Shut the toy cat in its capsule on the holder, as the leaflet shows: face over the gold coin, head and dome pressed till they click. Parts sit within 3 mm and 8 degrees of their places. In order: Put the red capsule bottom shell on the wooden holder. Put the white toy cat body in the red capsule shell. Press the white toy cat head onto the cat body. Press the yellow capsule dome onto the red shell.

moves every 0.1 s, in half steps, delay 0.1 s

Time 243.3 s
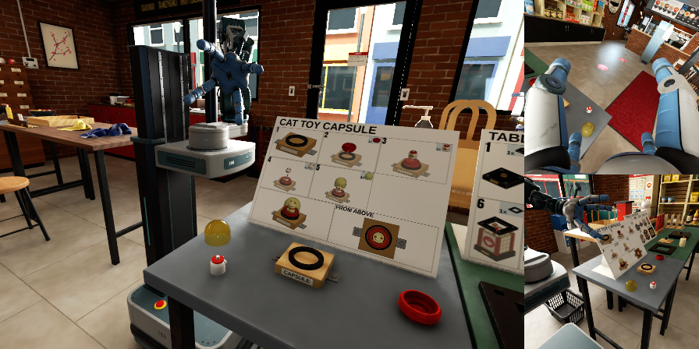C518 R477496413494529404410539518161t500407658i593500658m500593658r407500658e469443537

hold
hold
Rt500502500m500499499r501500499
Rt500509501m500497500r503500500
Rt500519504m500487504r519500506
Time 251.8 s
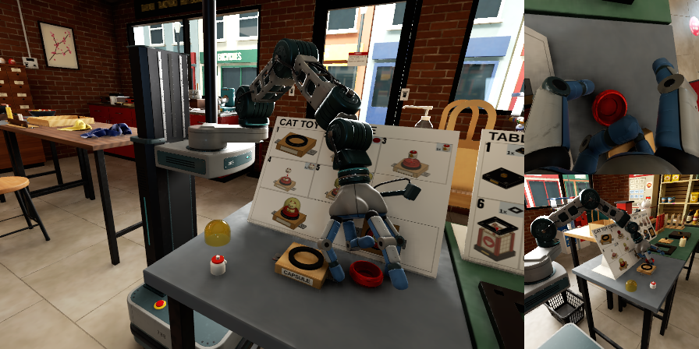C518 R551576353508587451401500484079t500454658i593500658m500552657r524500598e522478439

Rm500493503
Rm500491502
Rm500488499
Rm500489498
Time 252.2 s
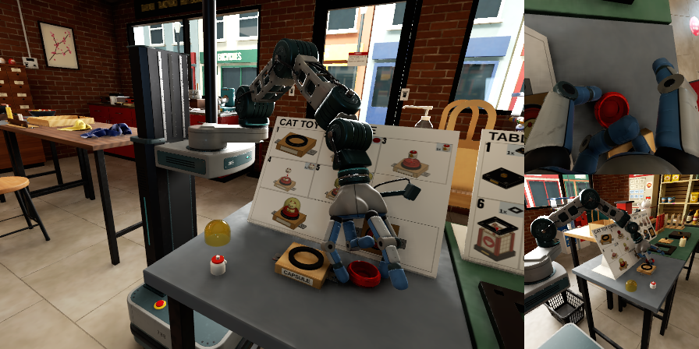C518 R551576353508587451401500484057t500465658i593500658m500541660r524500598e522478439

Rm500491497
Rt500501499m500488496
Rt500503498m500486495
Rt500505498m500485495
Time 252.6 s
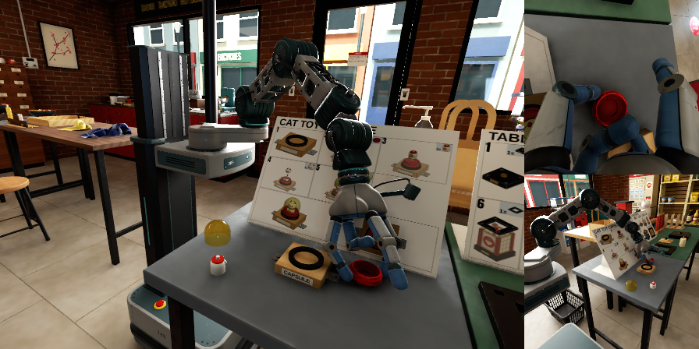C518 R551576353508587451401500484053t500463658i593500658m500534658r524500598e522478439

Rt500508497m500485495
Rt500511497
Rt500514496
R498490500500492500500
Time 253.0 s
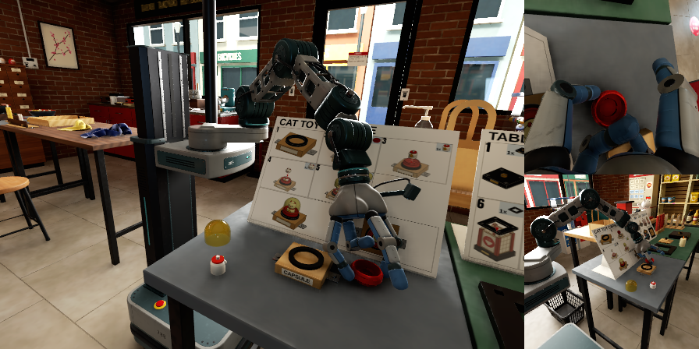C518 R551576353508587451401500484050t500463657i593500658m500532657r524500598e522478439

R496474501500480500500
R481460503500464500500
R461452506500452500500
R433456512500446498500
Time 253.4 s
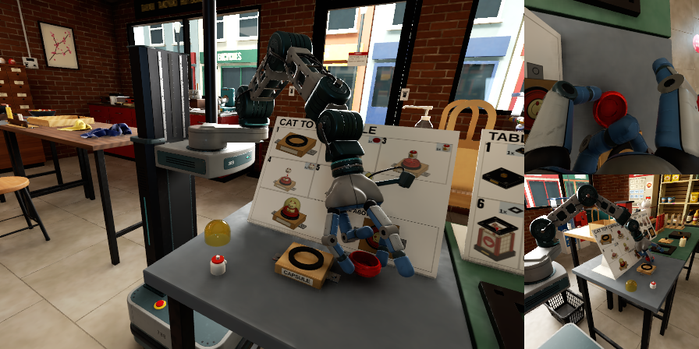C518 R549570354517586452406499466049t500465657i593500658m500533658r524500598e517473439

R408468519502442498500
R404482522502444500500
R412496519502450500500
R433508514502458498500
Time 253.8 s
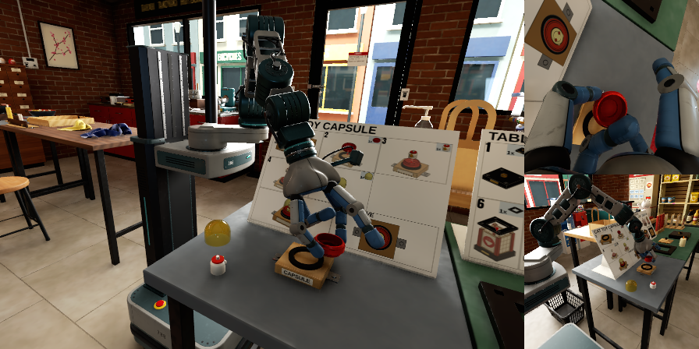C518 R531564357533586462426499433049t500465657i593500658m500534658r524500598e501465439

R454518509502468498500
R473518506502480498500
R490510502
hold
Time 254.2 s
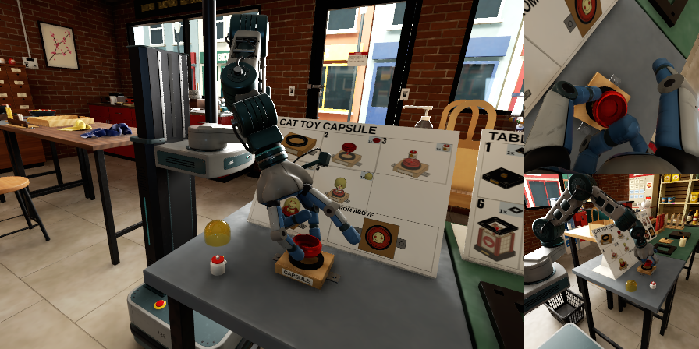C518 R523566359541586470441500419049t500465657i593500658m500534658r524500598e492466434

hold
R502504500
R504508501
R504512501
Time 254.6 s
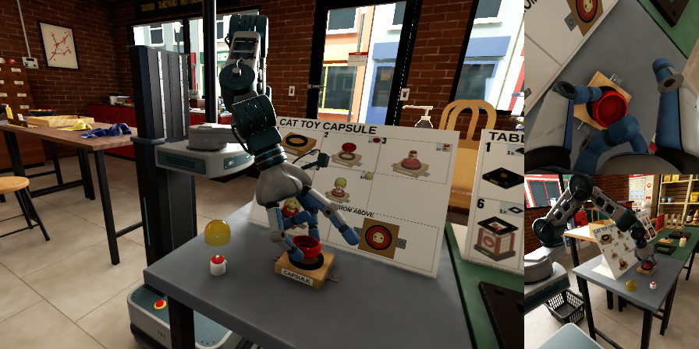C518 R523567359541586471441500419049t500465657i593500658m500534658r524500598e491466433

R502512500
R500510500
R500508500
R500506500
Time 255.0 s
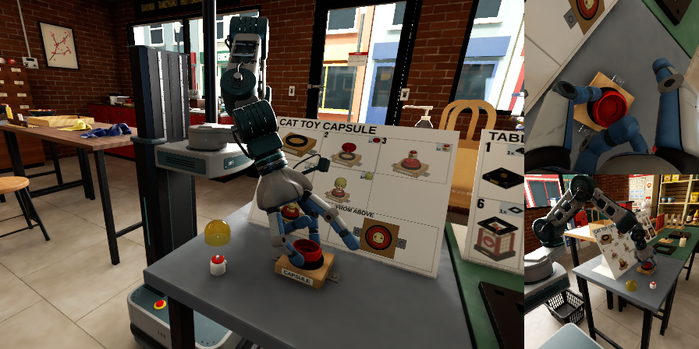C518 R524569360541586471441501419049t500465657i593500658m500534658r524500598e492467432

R500506500500500502500e501508504
hold
hold
hold
